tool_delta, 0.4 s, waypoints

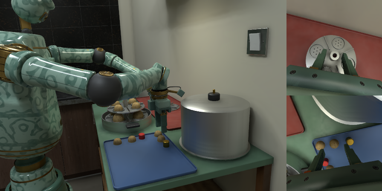R 50 335 817, 1 100 0, 27 0 -96, 55. L 113 358 1257, 62 77 18, 27 0 -96, 44. Base. Camera 399, -2 24 97, 100 6 0

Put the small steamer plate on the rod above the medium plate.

R500500500 L500500499500501500460 B500500500
